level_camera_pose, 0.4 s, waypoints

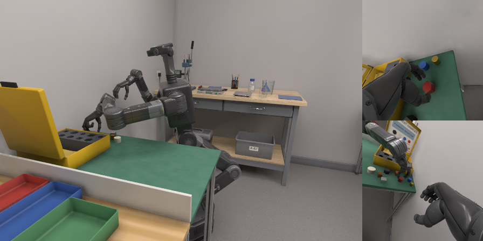R -432 325 1643, -14 96 -23, -72 -26 -64, 48, tips 15 15 124, 21 78 125, 4 79 125, -13 79 121, -27 81 109. L -545 482 1358, 0 100 0, 99 0 17, 45, tips 15 -17 124, 23 -76 126, 6 -77 125, -10 -41 66, -21 -39 60. Base. Camera 1307, 1 29 96, 100 -2 0
R392581661486596477428474436048t500500500i500500500m500500500r500500500l500500500 L364621589500600500599500517045t500500500i500500500m500500500r500500500l500500500 B500500500

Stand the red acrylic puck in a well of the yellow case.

R392581661486596477428474436049r500499500l500499501 L364624589500600500599500517043t500498500i500501500
